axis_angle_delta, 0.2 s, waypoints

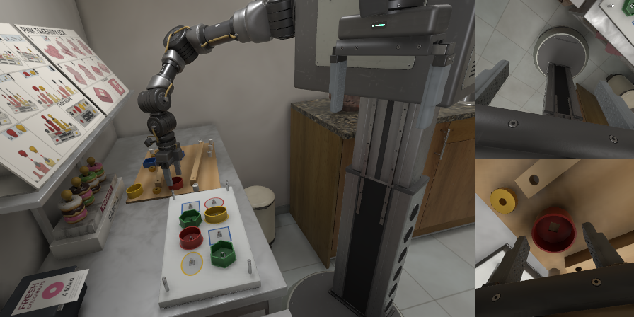R 397 -516 50, 0 0 -100, -76 -65 0, 69. L 321 138 396, 0 0 -100, 0 -100 0, 110. Base. Camera 681 302 506, -52 -73 -44, -79 61 -8

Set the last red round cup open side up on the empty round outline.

right position: 0.1 0.0 -1.5; rotation: 0.23 -0.97 -0.09 0.1
left position: 0.0 0.0 0.0
base: 0.0 0.0 0.0
